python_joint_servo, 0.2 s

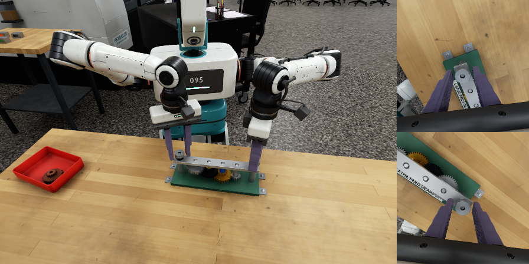R joints 131 24 -111 98 -54 84 55, 415 -85 96, 0 0 -100, 19 -98 0, 40. L joints 113 28 -93 86 110 -99 -60, 480 129 95, 0 0 -100, 87 -49 0, 40. Torso joints 216. Base. Camera 923 -80 568, -79 8 -61, 12 99 -2
right.servo_j([2.283, 0.416, -1.937, 1.713, -0.940, 1.465, 0.952])
right.gripper.move(0.040)
left.servo_j([1.972, 0.494, -1.626, 1.500, 1.914, -1.731, -1.054])
left.gripper.move(0.040)
torso.move(0.216)
base.move(0.000, 0.000, 0.000)

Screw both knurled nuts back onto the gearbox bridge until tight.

right.servo_j([2.223, 0.436, -1.859, 1.715, -0.994, 1.514, 0.472])
left.servo_j([2.016, 0.489, -1.690, 1.498, 1.954, -1.695, -0.555])
